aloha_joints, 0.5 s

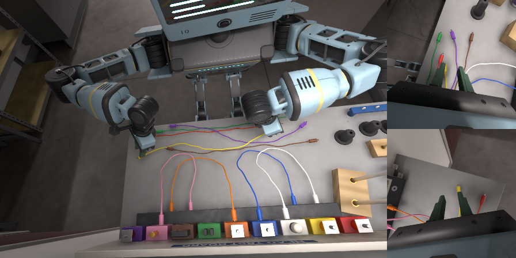R joints 153 59 -105 130 -97 104 -53, 455 -328 95, 27 -40 -88, -86 -50 -4, 30. L joints 151 26 -104 117 -69 109 2, 408 178 89, -6 51 -86, 99 11 -1, 30. Torso joints 275. Base. Camera 676 -50 734, -41 -10 -91, 5 99 -14
[2.635, 0.455, -1.814, 2.035, -1.196, 1.905, 0.032, 0.27, 2.679, 1.029, -1.829, 2.272, -1.690, 1.821, -0.927, 0.27, 0.275, 0.000, 0.000, 0.000]

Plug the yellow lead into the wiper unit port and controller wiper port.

[2.588, 0.443, -1.886, 1.998, -1.134, 1.827, 0.278, 0.27, 2.594, 1.041, -1.890, 2.263, -1.748, 1.843, -0.784, 0.27, 0.275, 0.000, 0.000, 0.000]
